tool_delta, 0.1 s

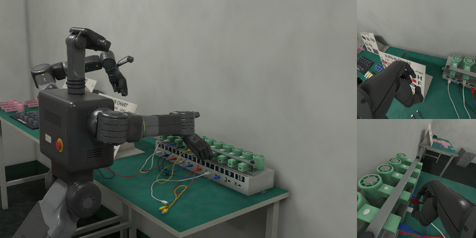R 137 675 1940, 36 90 23, 60 -3 -80, 2, tips 16 35 106, 18 58 108, 7 45 63, -10 43 56, -22 42 51. L -255 454 2231, 27 95 -11, -5 -10 -99, 13, tips 17 -27 107, 17 -67 108, 7 -43 74, -10 -40 66, -22 -40 59. Base. Camera 776, 0 25 97, 100 -1 0

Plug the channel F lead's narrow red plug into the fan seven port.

R502501501500500500498t505518490i504483488m500500500r500500500l500500500 L500500500500500500501t500500500i500500500m500500500r500500500l500500500 B500500500
